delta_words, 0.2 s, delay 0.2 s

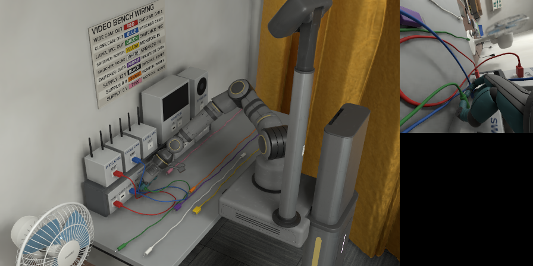R -220 1144 1471, -42 89 20, -55 -8 -83, 2, tips 16 28 91, 17 48 92, 5 37 53. Base. Camera 1174, 0 52 85, 100 0 0

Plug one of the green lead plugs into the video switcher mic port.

R right 8 down 1 near 5 tipaway 0 close 2t501513493i501488492m500500500 B500500500
